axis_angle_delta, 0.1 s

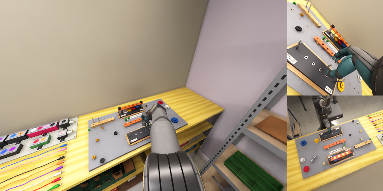R 411 -76 115, 0 0 -100, 100 2 0, 39, tips 12 14 104, 20 65 106, 6 66 105. Base. Camera 20 121 625, 76 -35 -55, -42 -91 0

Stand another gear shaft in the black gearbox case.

position: -1.1 -0.6 0.8; rotation: 0.44 0.88 -0.16 0.1; gripper: 4.2; thumb: 0.0 -0.1 0.0; index: 0.0 0.1 0.0; middle: 0.0 0.1 0.0
base: 0.0 0.0 0.0
